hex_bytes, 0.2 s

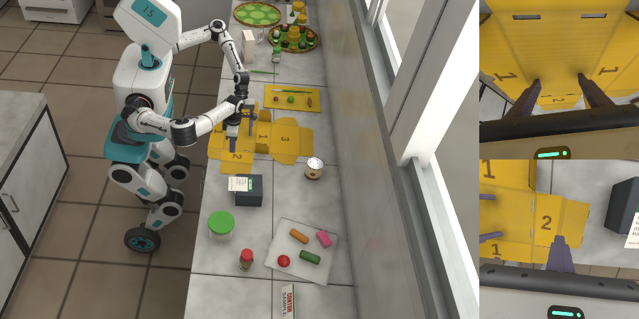R 35 1348 1327, 1 100 0, -11 0 -99, 0. L 73 1414 1504, 2 81 -58, 100 0 3, 84. Base. Camera 1434, 4 73 68, 100 -5 0

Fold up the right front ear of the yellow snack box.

5D78498C2800800800FFF80080080080080080057B800800800
